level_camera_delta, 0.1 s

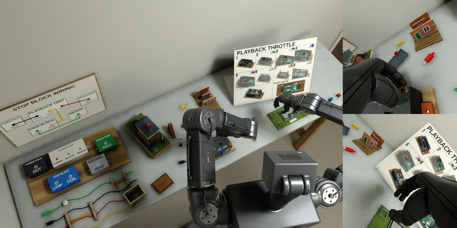R 521 1254 732, 0 100 0, -49 0 87, 24, tips 12 21 104, 20 58 106, 5 58 105, -8 34 56, -18 33 50. L 265 1328 638, 1 100 0, 82 -1 -57, 14, tips 12 -27 105, 20 -50 105, 6 -55 106, -9 -34 55, -18 -33 49. Base. Camera 2256, 2 87 49, 100 -2 0

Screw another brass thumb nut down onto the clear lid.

R501500500500500500501t500500500m500500500r500500499l500500500 L500502500500501500486t507459473i497519490m498524486r500500497l501500498 B500500500
